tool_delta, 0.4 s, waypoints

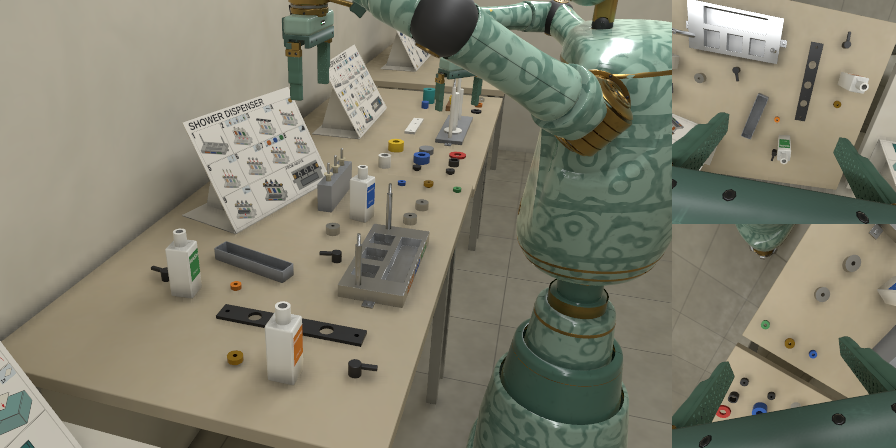R 319 455 1613, -2 100 0, -87 -1 -49, 110. L -44 275 1093, 0 100 0, -36 0 -93, 110. Base. Camera 730, 0 45 89, 100 0 0

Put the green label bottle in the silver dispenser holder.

R500500500 L500500500 B546578368
